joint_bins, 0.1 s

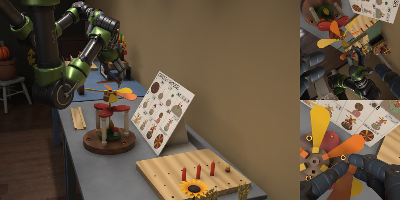R joints -11 -2 131 24 -107 98, 468 -143 313, 37 -22 -90, 9 -96 27, 3, tips 0 -11 145, 12 7 144, -12 11 146. L joints 12 37 76 86 -99 147, 623 129 449, -31 -72 -62, 49 -68 55, 70, tips 0 44 145, 12 -43 146, -12 -43 146. Torso joints 765. Base. Camera -493 -1123 685, 73 61 -32, 65 -76 3

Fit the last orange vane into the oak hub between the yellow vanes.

121 126 125 129 130 122 0 128 128 128 128 128 128 128 128 128 128 128 128 128 128 128 142 128 128 128 128 128 128 128 128 128 128 128 128 128
